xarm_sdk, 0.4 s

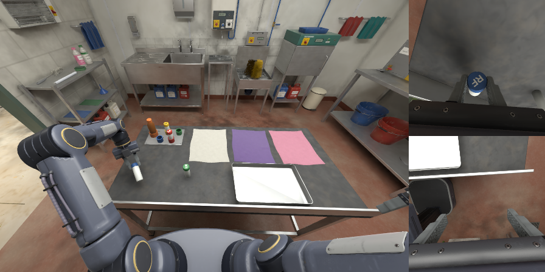R 183 -566 293, 0 0 -100, 0 -100 0, 110. L 458 371 91, -34 -21 -92, 51 -86 1, 34. Base. Head 0 45. Camera 54 0 710, 71 0 -70, 0 -100 0
right.set_servo_cartesian([182.7, -566.5, 293.3, -180.0, 0.1, 0.0])
right.set_gripper_position(850)
left.set_servo_cartesian([458.1, 370.9, 90.7, 179.4, 23.6, 30.1])
left.set_gripper_position(259)
base.move(0.0, 0.0, 0.0)
head.move(0.0, 44.7)

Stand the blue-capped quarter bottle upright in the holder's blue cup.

right.set_servo_cartesian([182.6, -566.6, 293.3, -179.9, 0.1, 0.0])
left.set_servo_cartesian([525.6, 354.6, 109.2, 179.3, 5.6, 29.6])
left.set_gripper_position(214)
head.move(-0.1, 44.7)
